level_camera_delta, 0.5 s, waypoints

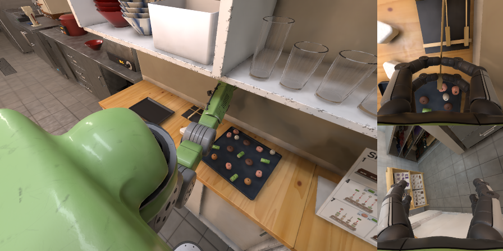R 522 570 -454, 3 66 -75, -46 68 57, 126, tips 18 -74 147, 18 74 147, -18 74 147, -18 -74 147. L 145 588 639, -12 98 15, 74 -1 67, 0, tips 18 8 130, 18 -6 131, -18 -11 131, -18 12 131. Base. Head 52 46. Camera 672, 0 72 70, 100 0 0

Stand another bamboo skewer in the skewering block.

R500500500501500500500t500500500i500500500m500500500r500500500 L604459390530526521500t500492494i500514491m500515491r500485491 B500500500 E499500
